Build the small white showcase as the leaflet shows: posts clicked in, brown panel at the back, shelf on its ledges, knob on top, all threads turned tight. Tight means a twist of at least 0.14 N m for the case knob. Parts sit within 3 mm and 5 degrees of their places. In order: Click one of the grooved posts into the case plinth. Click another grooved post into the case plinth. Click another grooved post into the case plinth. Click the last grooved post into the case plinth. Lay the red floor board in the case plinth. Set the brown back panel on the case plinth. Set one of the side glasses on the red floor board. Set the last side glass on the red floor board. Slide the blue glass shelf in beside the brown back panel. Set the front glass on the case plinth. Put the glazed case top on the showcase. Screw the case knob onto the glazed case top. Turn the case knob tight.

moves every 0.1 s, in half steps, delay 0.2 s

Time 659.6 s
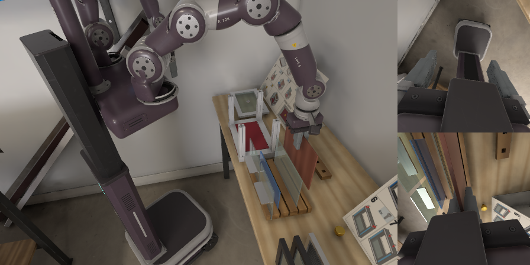C539 R569649404501600500599499512008e529535408 L451627512499600500564500423094e430504503

R491402535
R490414551500502500500
R489432571
R485458589
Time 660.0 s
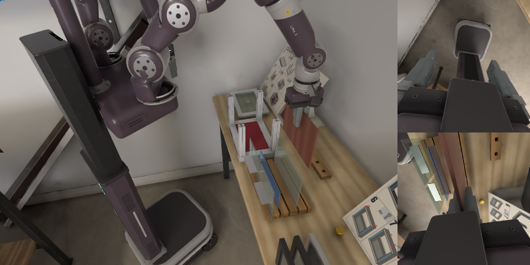C539 R568629412501600499599499512008e520520413 L450627512499600500564500423094e430504503

R481480600
R480492604500502500500
R480496604
R480500604
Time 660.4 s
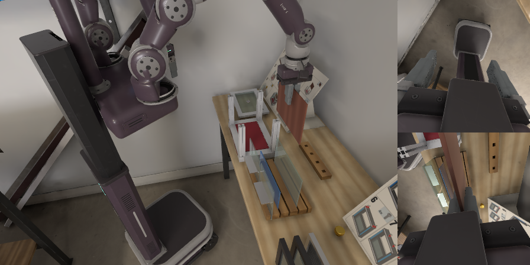C539 R564624433501600499599499511008e516517425 L451627512499600500564500423094e430504503

R480500604
R482500605502502500500
R483500603
R482504596
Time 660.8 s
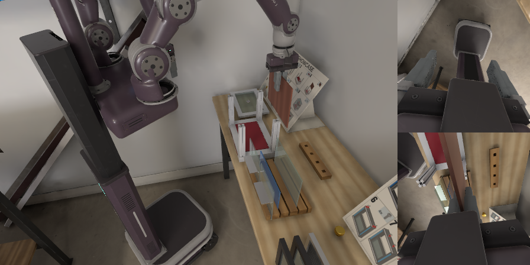C539 R561624456501600499600500509008e514519438 L450627512499600500564500423094e430504503

R484508585502500498500
R490516553
R494524521
R497516506
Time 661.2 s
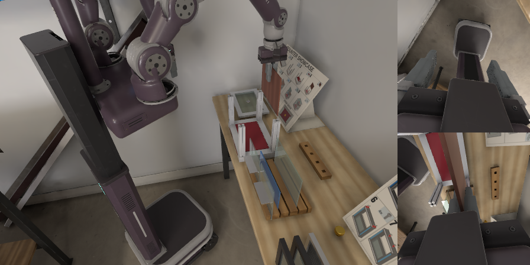C539 R558627473501600499600499509008e513523448 L450628513499600500564500423094e430504503

hold
hold
hold
R498498500
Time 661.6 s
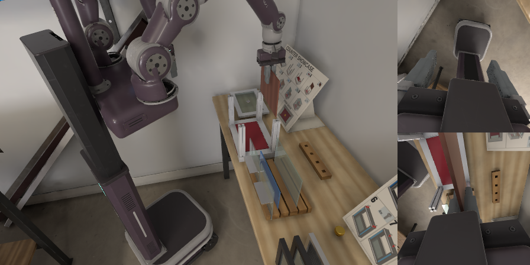C539 R558629474501600500600499509008e514524448 L450627512499600500564500423094e429504503

R498500500
R498504498
R498506498
R498506500
R498508500
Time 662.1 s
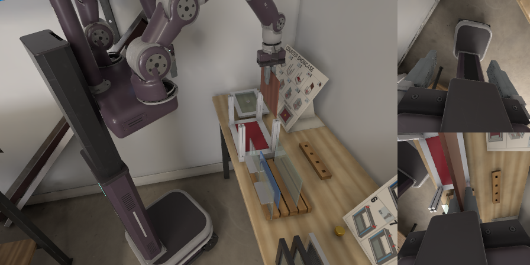C539 R558631474501600500600499509008e514525449 L450627512499600500564500423094e430504503

R498508500
R498506500
R498504500
hold
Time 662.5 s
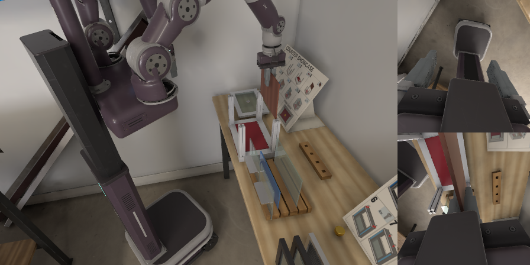C539 R558633474501600500600499509008e515526449 L450627512499600500564500423094e430504503

hold
hold
R496508499
R496524499
R498542500
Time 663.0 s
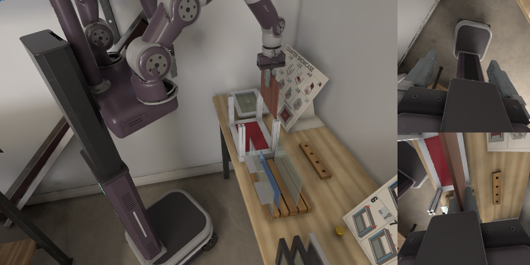C539 R558633474501600500600499509008e516527449 L450627512499600500564500423094e430504503

R498558500
R498566500
R498566500
R498566500
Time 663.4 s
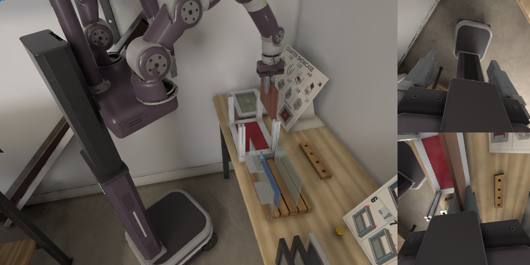C539 R558645474501600499600499509008e519536451 L450627512499600500564500423094e430504503

R496566499
R496566499
R498560500
R498546500
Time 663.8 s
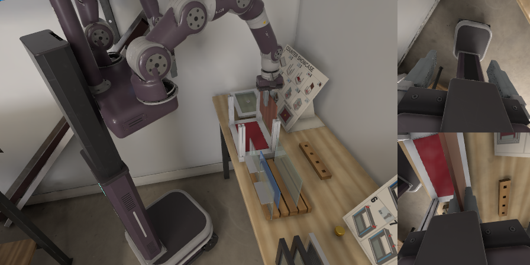C539 R558660474501600500600499509008e523548454 L450627512499600500564500423094e429504503

R498532500
R498520502
R496512499
R498504500
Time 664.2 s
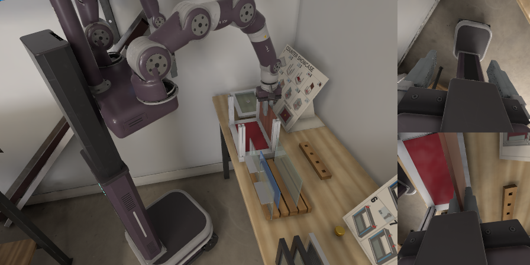C539 R558670474501600500600499509008e524556454 L450627512499600500564500423094e429504503

hold
hold
hold
R498496500500500500512
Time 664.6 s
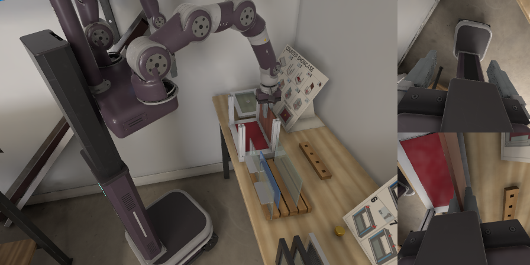C539 R558672474501600500600499509008e524556454 L450627512499600500564500423094e429504503

hold
hold
R496498499
R496492499
R498480500
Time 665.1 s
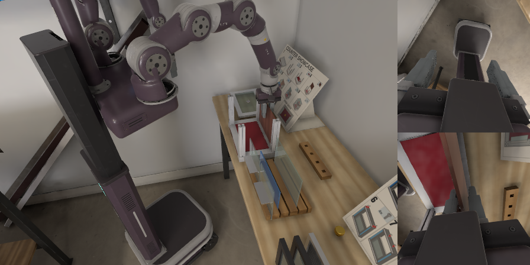C539 R558672474501600500600499509020e524556454 L450627512499600500564500423094e430504503

R498462500
R498446500
R498436500
R498434500
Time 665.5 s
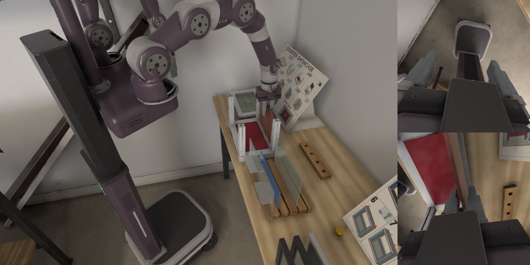C539 R558666474501600500600499509020e523550454 L450627512499600500564500423094e430504503

R493440484500500500510
R483456460
R473474438
R467486418500498502500
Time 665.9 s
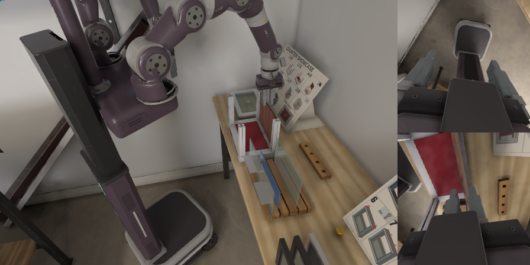C539 R557653472502600500600498509030e520538450 L450628512499600500564500423094e430504503

R462494409
R463498407
R462502409e509478453 Le498500500
R460504409498498500500
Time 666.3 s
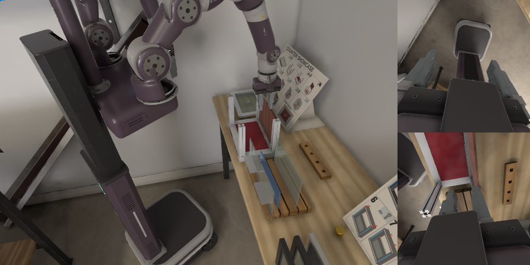C539 R550650454501600501599499510030e520530440 L450627512499600500564500423094e430504503

R461506407
R461506407
R462506411500498502500
R465506416
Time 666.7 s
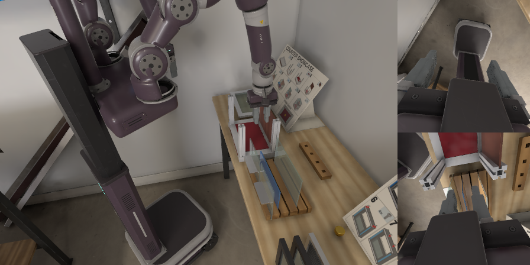C539 R542651434501600500599499511030e521527427 L450628512499600499564500423094e429504503

R473506430
R478504453
R488500475
R494500491
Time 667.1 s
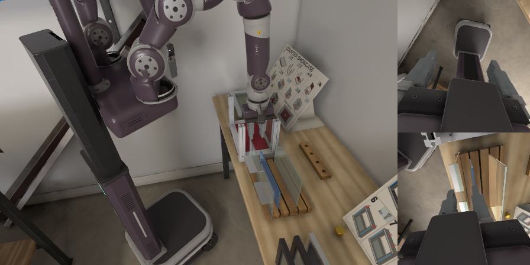C539 R535653417501600500599499512030e522527416 L450627512499600500564500423094e429505503

hold
hold
hold
hold
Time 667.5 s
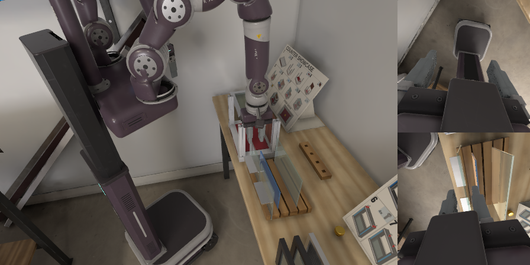C539 R535653415500600500599500512030e522527415 L450627512499600500564500423094e429504503

hold
hold
R496500499
hold
R498498500
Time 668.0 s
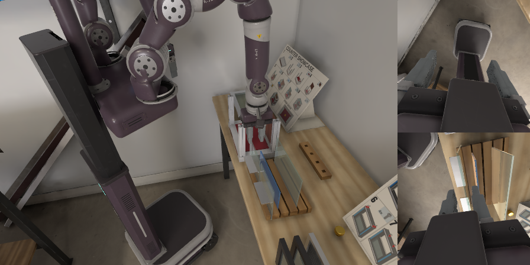C539 R534653415500600500599500512030e522527415 L450627512499600500564500423094e429504503

hold
R498500500500500500490e492502500 Le487506493
R498508500
R496520499
R498538500
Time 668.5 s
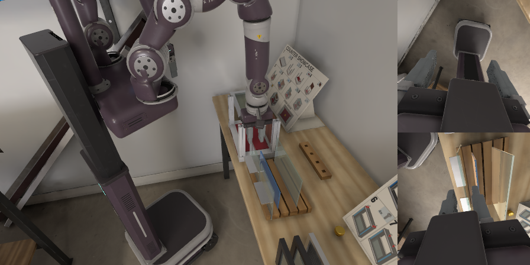C539 R535654415500600500599500512020e521529415 L450628512499600500564500423094e428505502

R500556500e512554502 Le504500501
R498562500
R496562501498498498500
R498552500
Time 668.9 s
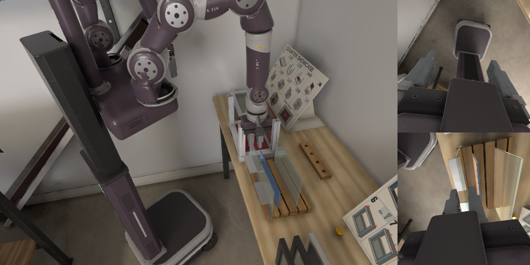C539 R535664415500600500599500512020e525540415 L450628512499600500564500423094e428505502

R498542500
R498530500
R496518499
R496508499
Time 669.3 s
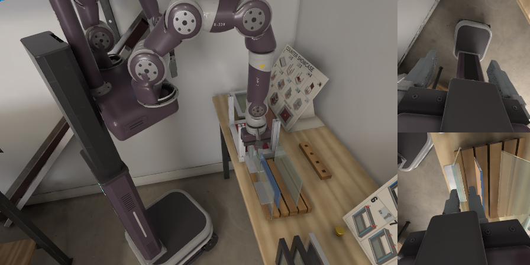C539 R535676415500600499599500513020e529550415 L450627512499600500564500423094e428505502

R498500502e458506498
Re458504498
R498496502500500500480e458504498
Re458504498
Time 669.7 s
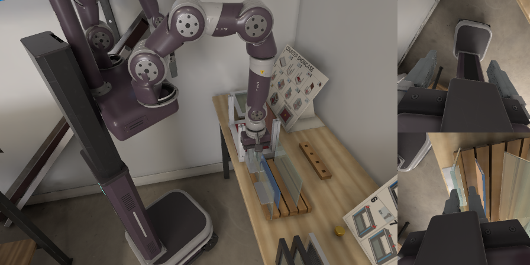C539 R535678415501600499599499513020e529551415 L450627512499600500564500423094e428505502

Re464502499
Re467502500
Re467502500
Re469504500
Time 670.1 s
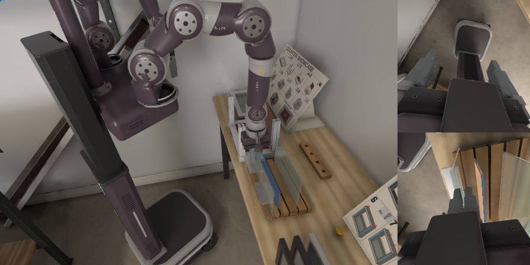C539 R535678415501600499599499513008e528551415 L451627512499600500564500423094e428505502

Re469502500
Re469502500
Re469502500
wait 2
R494486501
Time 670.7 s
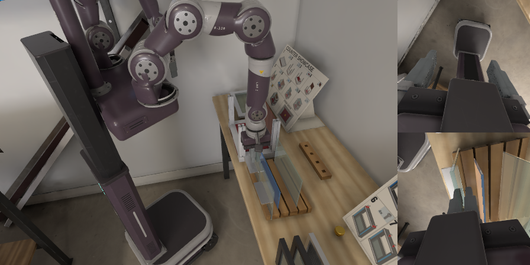C539 R535678415502600499599499513008e528551415 L451627512499600500564500423094e428505502

R494470501502500502500
R496446499
R496426499e494430499 Le498500500
R496420501
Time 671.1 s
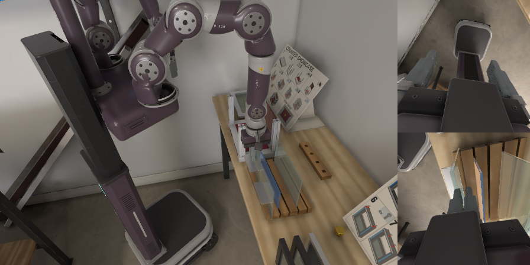C539 R535674415501600500599499513008e526545415 L451627512499600500564500423094e428505502

R500420500
R500430500
R500448502
R498460502
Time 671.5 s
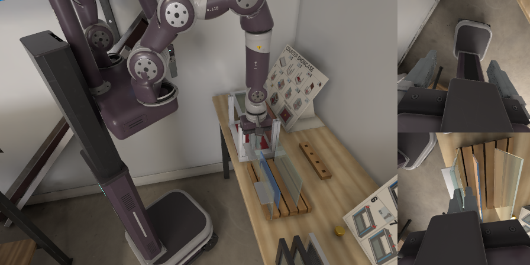C539 R535656415501600500599499513008e522529415 L450628512499600500564500423094e428505502

R498462500
R498460500
R498452500
R498434500
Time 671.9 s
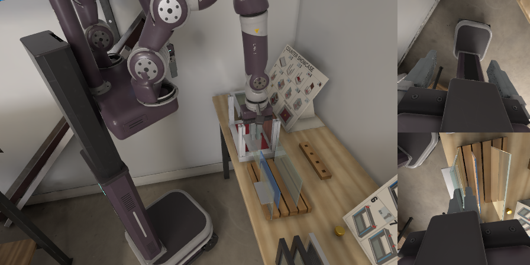C539 R534647415500600500599500512008e517522415 L450627512499600500564500423094e428505502

R498432500
R496450499
R498472500
R500486500
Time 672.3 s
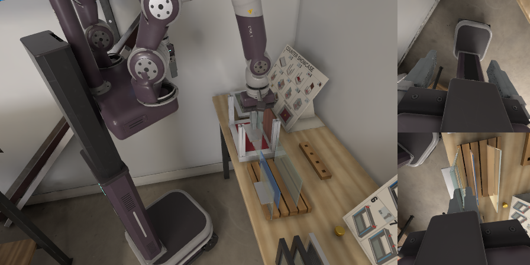C539 R534635415501600500599499513008e508512415 L450627512499600500564500423094e428505502

hold
hold
hold
R499496506500508500500
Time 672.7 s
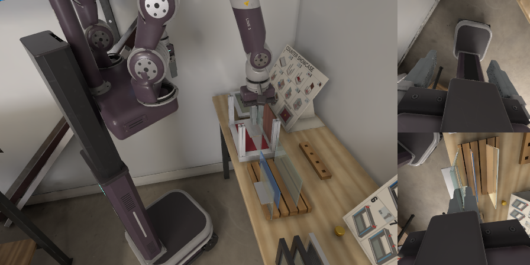C539 R535632414500600500599500513008e507511415 L450627512499600500564500423094e428505502

R500494512500518500500
R501490516500526500500
R505490519500530500500
R504490521500534500500
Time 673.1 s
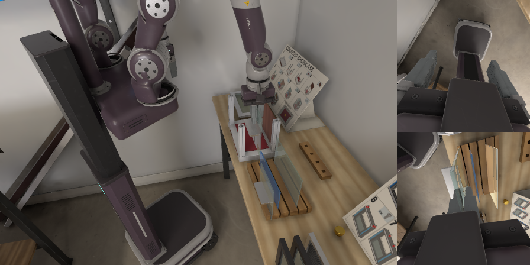C539 R535632416500600500600500503008e507511416 L450627512499600500564500423094e428505502

R504490523500534498500
R504488523500534498500
R504488521500536500500
R504488521500536500500
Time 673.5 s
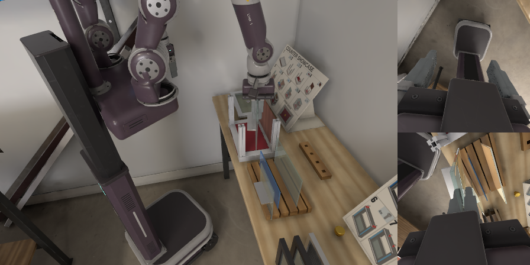C539 R537630421501600500597499477008e506510419 L450627512499600500564500423094e428505502

R504490521500534500500
R504490523500534500500
R502490521500534500500
R504490521500534500500
